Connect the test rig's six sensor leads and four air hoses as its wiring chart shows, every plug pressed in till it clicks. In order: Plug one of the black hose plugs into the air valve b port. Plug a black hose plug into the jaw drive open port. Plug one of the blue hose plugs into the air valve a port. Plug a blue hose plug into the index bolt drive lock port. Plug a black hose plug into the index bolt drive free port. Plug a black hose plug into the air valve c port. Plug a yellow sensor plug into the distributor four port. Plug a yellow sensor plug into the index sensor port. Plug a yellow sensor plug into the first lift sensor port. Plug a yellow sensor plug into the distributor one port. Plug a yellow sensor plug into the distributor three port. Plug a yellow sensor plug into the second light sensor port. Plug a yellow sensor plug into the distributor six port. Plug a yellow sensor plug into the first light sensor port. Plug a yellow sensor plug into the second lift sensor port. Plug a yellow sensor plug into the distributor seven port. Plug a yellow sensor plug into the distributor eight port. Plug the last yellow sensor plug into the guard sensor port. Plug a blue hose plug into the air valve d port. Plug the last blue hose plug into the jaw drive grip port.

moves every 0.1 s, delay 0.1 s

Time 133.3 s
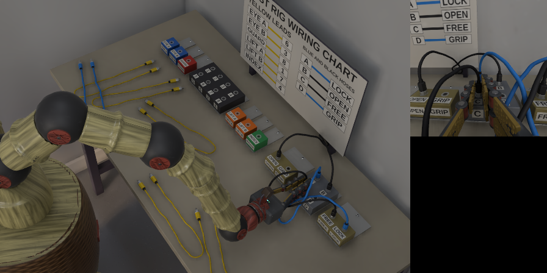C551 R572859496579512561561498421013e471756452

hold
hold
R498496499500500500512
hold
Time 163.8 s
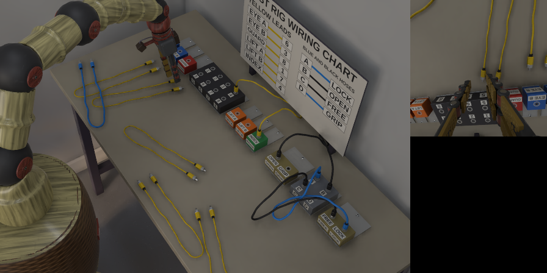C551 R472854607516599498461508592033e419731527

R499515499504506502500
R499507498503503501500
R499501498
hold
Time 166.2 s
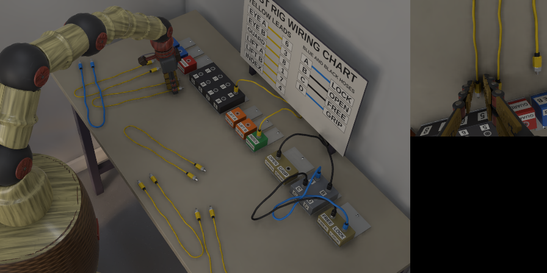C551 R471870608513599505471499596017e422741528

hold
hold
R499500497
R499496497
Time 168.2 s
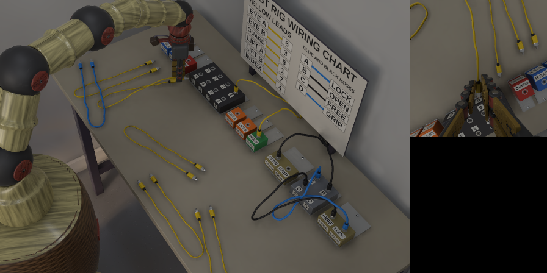C551 R478849602493600504492495600013e429731522

R516475480505521520500
R515478480507521519500
R515480480508521519500
R514481480509522518500
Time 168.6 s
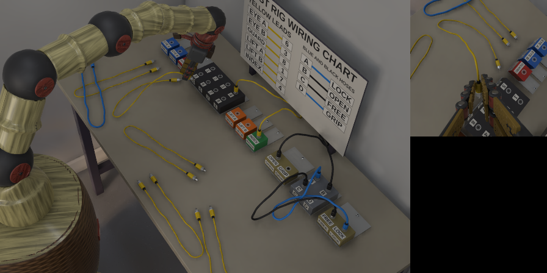C551 R485840594468593518524490596013e440728513

R514481480510522517500
R513482480511522515500
R513483480512522514500
R513485480512522514500
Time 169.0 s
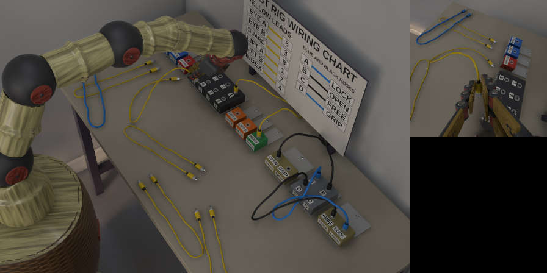C551 R491833586457579543556486582013e447725501

R514486479513523513500
R514487479513523511500
R514488479514523510500
R515490480514524509500
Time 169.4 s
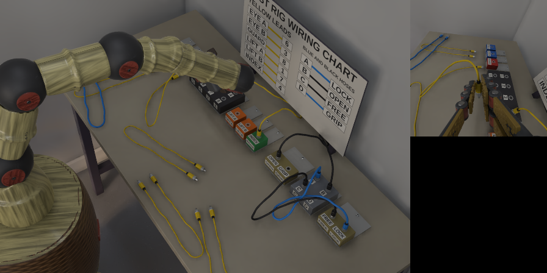C551 R497827578463561570582486555013e447722488

R516492480514524508500
R518495479514524506500
R520498480514525505500
R523503481514525505500
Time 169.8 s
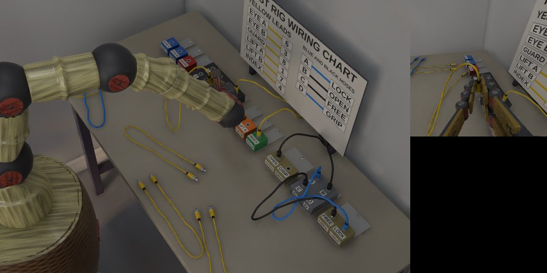C551 R504824570486541590597488520013e444722478

R525508483513525504500
R528515487512525503500
R528521492511525502500
R523528502509521501500
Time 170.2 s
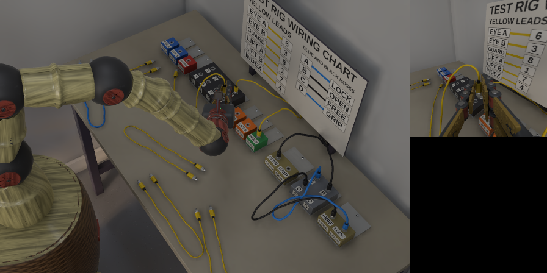C551 R516828563518524595598494483013e443728474

R517533512506517500500
R511533516504513500500
R506531515503509500500
R502525510
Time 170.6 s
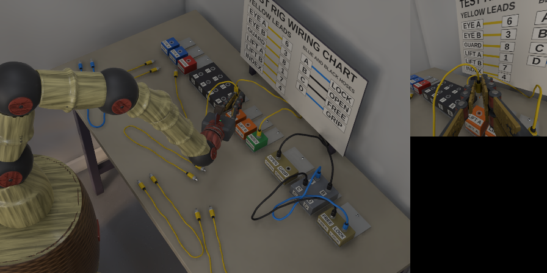C551 R524842566542515590591498458013e445742480

R500521505
R499514502
R498510501
R498504500
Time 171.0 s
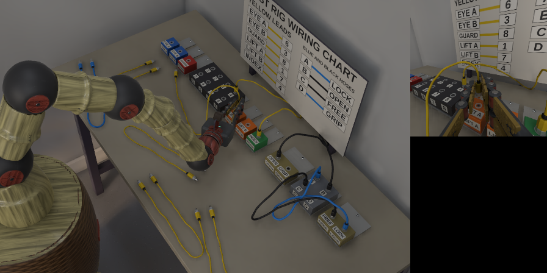C551 R526852569545513588589499455013e447752484

hold
hold
hold
R498502499
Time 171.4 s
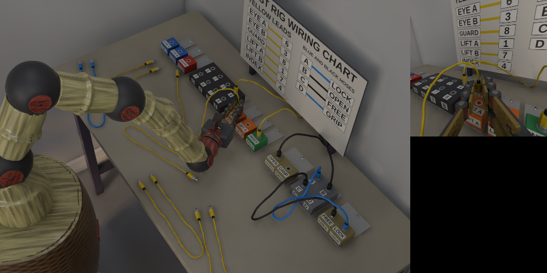C551 R525853569545514588589498455013e447753484

R498505498500501499500
R498505498
R499503499
R499502499
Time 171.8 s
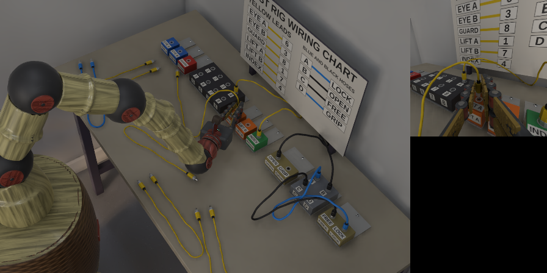C551 R525856569546513588589498454013e447755484

R499502499
R499503499
R499505499
R499506499
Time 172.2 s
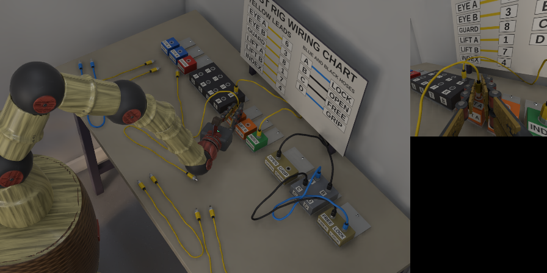C551 R525857569546513588589498454013e448756485

R499508498
R498510498
R498511498
R498509498
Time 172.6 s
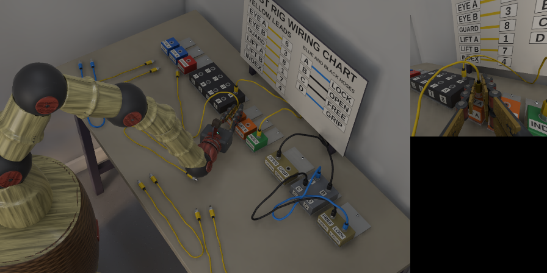C551 R525859568546512588589498454013e449759485

R498506498
R498502498e497502499
R498498499
R498497499
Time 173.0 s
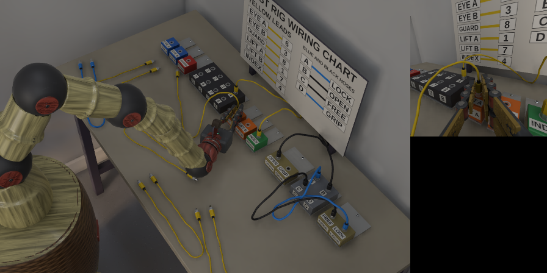C551 R525859569546512588589497454013e448759485

hold
hold
hold
R499497498500500500512
hold
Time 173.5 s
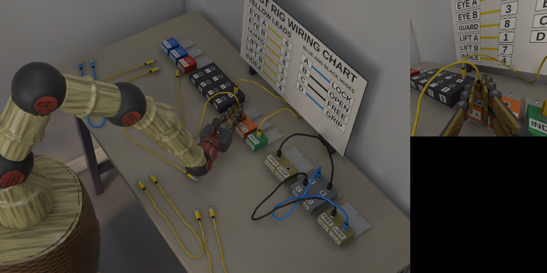C551 R525859569546513588589498454013e447758484

hold
hold
R499497499
hold
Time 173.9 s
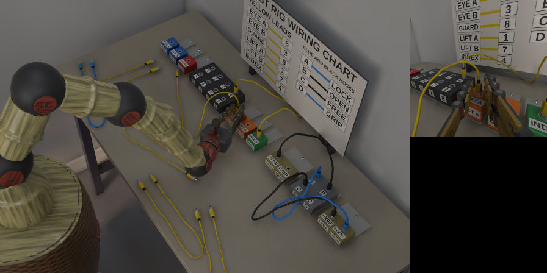C551 R525859568546513588589498454025e447758484

R499498498
R494496489
R489491478
R485476470499498497500
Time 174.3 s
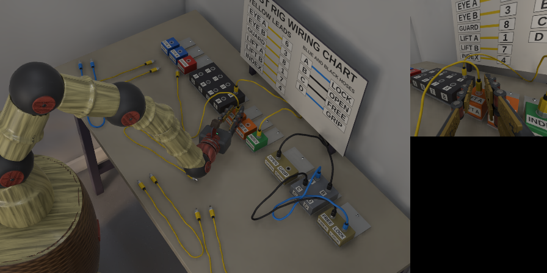C551 R523858566546513588589498454025e447757484

R484463468496496494500
R484453470492493491500
R485450474489490487508
R486451478488488485500
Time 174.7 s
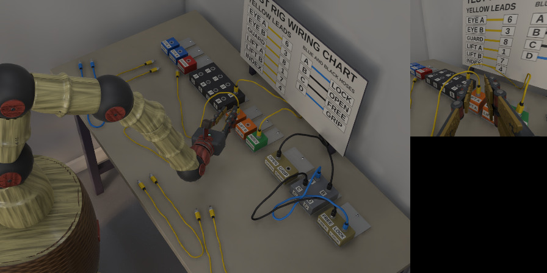C551 R517843553541517589591485461025e442742475

R485456484487485484500
R484471499486482484500
R483485514487480485500
R483497525487478485500
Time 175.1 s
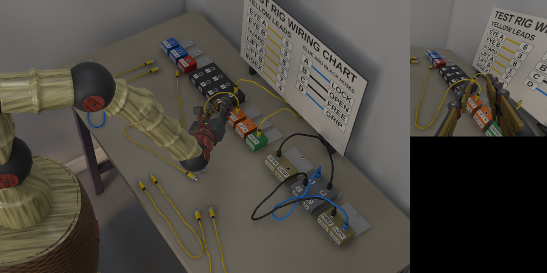C551 R510828550526527593590459486033e434725467

R485500527488477485500
R486501526489477485500
R486502524489477485500
R487503523490477485500
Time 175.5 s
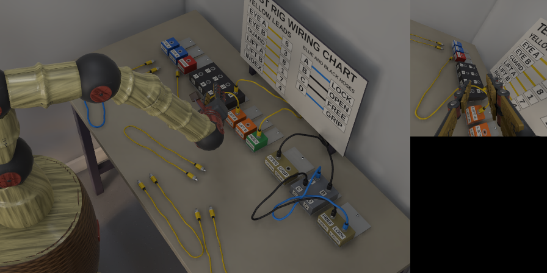C551 R504829562503540592578441523033e436723472

R488503523490477485500
R488504522491477485500
R488504522492477485500
R488505521492477485500
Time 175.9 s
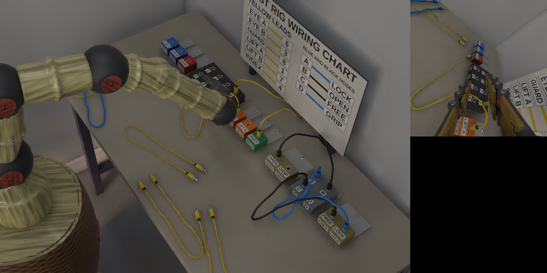C551 R500832572483554582550433554033e440723479

R488504521492477485500
R488504521493477485500
R488504521494477484500
R489504521494477484500
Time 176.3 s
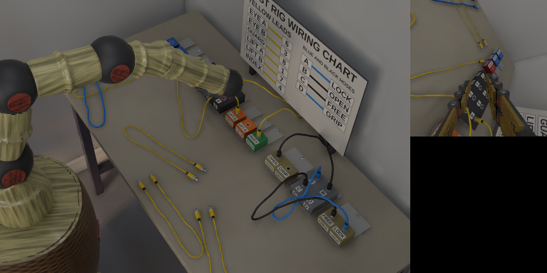C551 R495835581471568567512433573033e443725489

R488505521494477484500
R488505521494476485500
R488505521495476485500
R489505522496476484500
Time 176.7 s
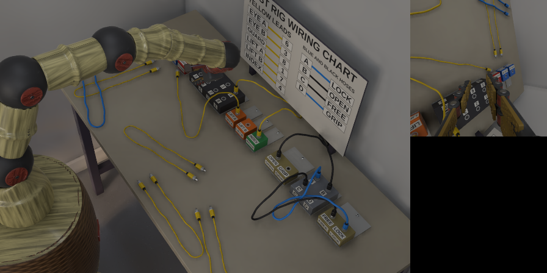C551 R491838591467580549471442576033e443727499

R487506522496477484500
R487505522497477484500
R487506522497476485500
R487506524497476485500
